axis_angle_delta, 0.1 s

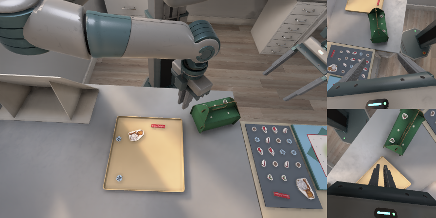R 494 -227 166, 0 1 -100, 99 15 0, 15. L 580 138 192, -7 -42 -91, -99 16 0, 120. Base. Camera 726 -437 644, -43 24 -87, 42 91 4

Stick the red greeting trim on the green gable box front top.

right position: -0.9 -5.4 -5.5; rotation: -0.02 0.02 -1.00 19.0; gripper: 2.0
left position: 0.0 0.0 0.0; rotation: 0.90 0.43 0.10 0.1
base: 0.0 0.0 0.0
